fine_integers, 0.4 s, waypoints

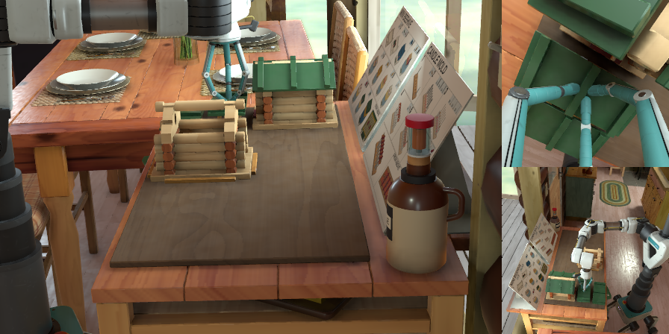R 571 6 66, 0 0 -100, -42 -91 0, 11, tips 0 -16 199, 8 6 198, -9 6 197. Base. Camera -116 -1828 620, 35 87 -35, 92 -39 -4
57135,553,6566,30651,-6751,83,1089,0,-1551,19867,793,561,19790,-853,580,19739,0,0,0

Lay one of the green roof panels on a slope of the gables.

57047,552,15947,30609,-7027,69,0,0,-253,19459,191,-568,19355,-275,-452,19337,0,1,-1
